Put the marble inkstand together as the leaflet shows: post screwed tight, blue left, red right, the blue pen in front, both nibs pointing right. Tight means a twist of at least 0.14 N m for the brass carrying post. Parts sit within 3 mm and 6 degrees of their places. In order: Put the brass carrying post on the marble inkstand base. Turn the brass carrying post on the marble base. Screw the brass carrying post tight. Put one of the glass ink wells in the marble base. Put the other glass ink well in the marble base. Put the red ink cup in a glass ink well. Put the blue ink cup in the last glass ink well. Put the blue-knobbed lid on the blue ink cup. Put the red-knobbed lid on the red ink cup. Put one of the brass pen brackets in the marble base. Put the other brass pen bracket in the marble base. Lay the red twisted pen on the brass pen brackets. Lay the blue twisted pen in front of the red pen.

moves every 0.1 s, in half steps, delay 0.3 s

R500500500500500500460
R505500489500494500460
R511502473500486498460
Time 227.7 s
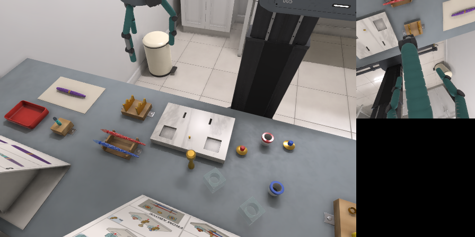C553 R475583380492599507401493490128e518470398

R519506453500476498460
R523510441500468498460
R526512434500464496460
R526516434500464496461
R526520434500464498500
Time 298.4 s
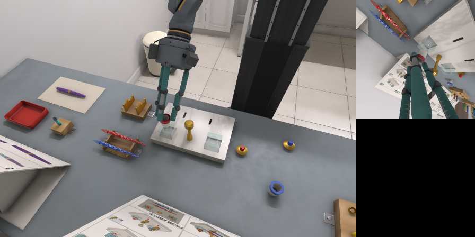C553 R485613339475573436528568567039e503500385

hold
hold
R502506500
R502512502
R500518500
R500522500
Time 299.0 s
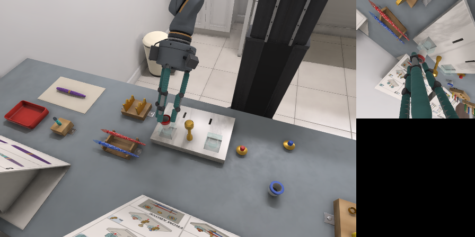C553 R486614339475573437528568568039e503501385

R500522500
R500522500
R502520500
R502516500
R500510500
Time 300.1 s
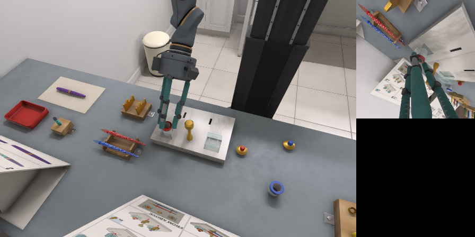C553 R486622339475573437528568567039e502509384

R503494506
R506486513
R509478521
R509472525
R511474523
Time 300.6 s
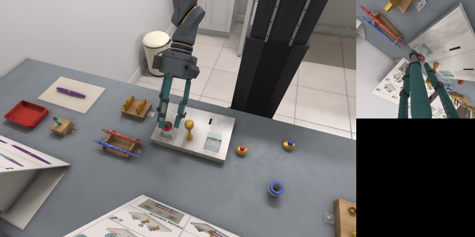C553 R486620340474573437529568567052e502507384

R506484513
hold
R500500500
hold
R502496498500498500518
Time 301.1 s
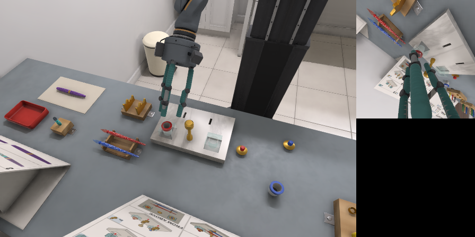C553 R488615345474573437528568567052e502502387

R509474493500494500500
R520450485500490500500
R543438471500488500500
R567440454498484500500
R582454442498484500500
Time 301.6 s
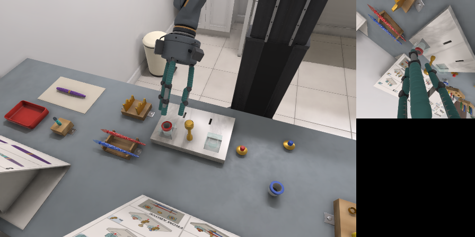C553 R490609343477573436526568568066e503497387

R587468437498484500500
R591480437498482500500
R593488436498482500500
R593496436498484500500
R595504434498484500500
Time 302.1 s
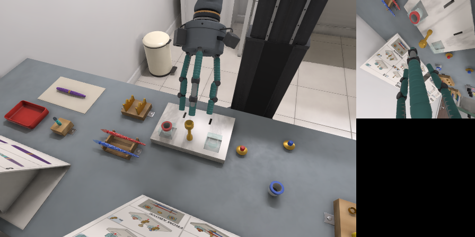C553 R512598329486572432515569571070e519486374

R593514436500482500500
R591522439500482500500
R588532441498484500500
R582542444498484500500
R575560451498482500500
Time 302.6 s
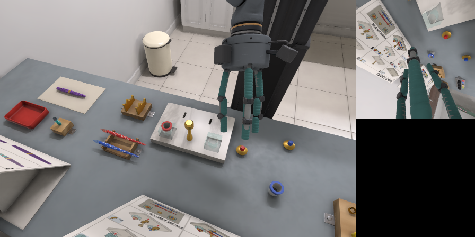C553 R538600312498572430503570572070e538488359

R561574458498482500500
R537572475498486500500
R517560490500490500500
R504534500
Re495510507
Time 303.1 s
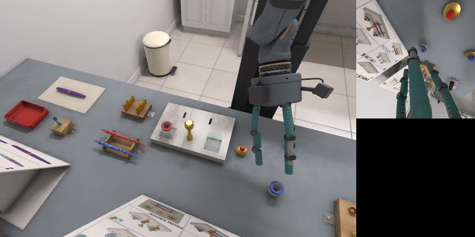C553 R556617300508570429492571570070e550506348

hold
R500498500
R502502498500500500487
R500514486
R501524474
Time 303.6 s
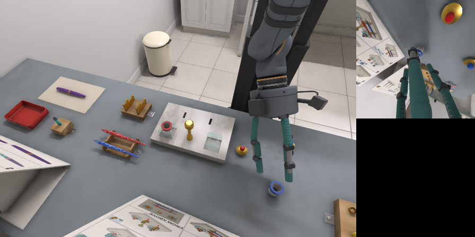C553 R557621300509571430491571570070e549510349

R503528471
R503526473
R502520482
R501512488500500500476
R499506494
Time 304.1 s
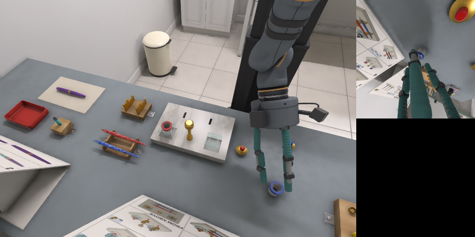C553 R557627294509570430491571570057e550516346

R502504496
hold
R500500500
hold
hold
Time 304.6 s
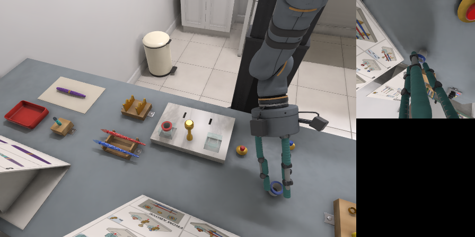C553 R558629292510570430491571570040e550518345

R495476505500502500500
R487452512500504500504
R469442530500508500500
R447444549500512500500
R433452561500514498500
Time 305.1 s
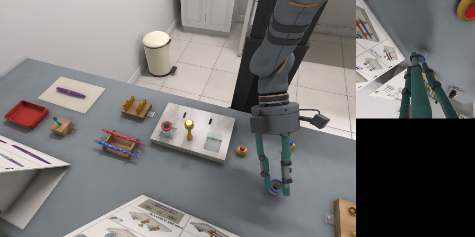C553 R556624293508571430492571570039e550512346

R428466567500514498500
R424478572498514500500
R424484572500514500500
R424492572500514500500
R426500569500514500500
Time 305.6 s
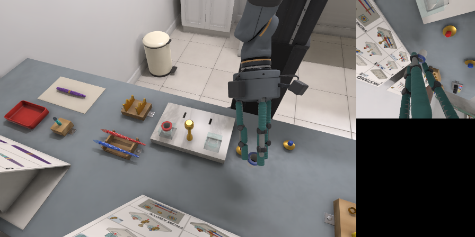C553 R538612309499570429501571570039e537501356

R440510556500512500500
R460516537500508500500
R478512519
R493504507
hold
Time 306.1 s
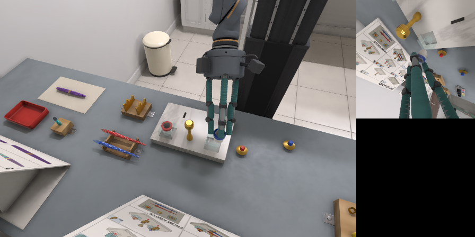C553 R521613325492570429509571570039e523503368

hold
R500506500
R502512500
R502516500
R500520500
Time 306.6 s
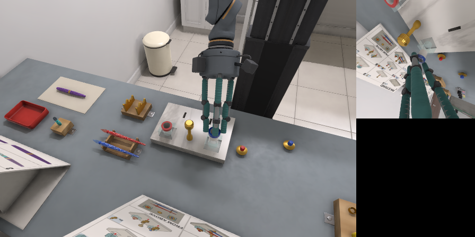C553 R520614326491571430509571570039e522504368

R500522500
R500524502
R500520502
R500516500
R500510500
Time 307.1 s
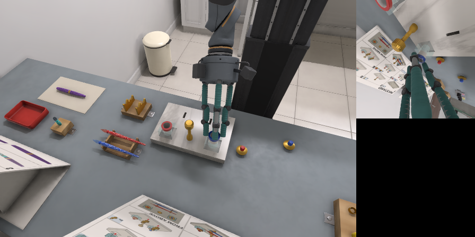C553 R520619326491570430509571570039e521509368

hold
hold
R500500500
hold
hold
R500498500500500500513
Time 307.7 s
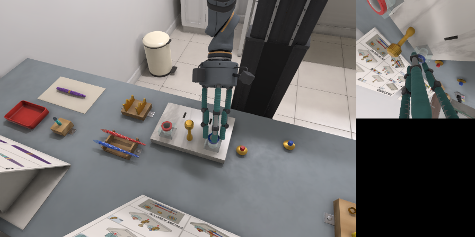C553 R520622326491570430509571570039e521512368

hold
R500496502
R500494504
R502486514
R505480524
R503474528
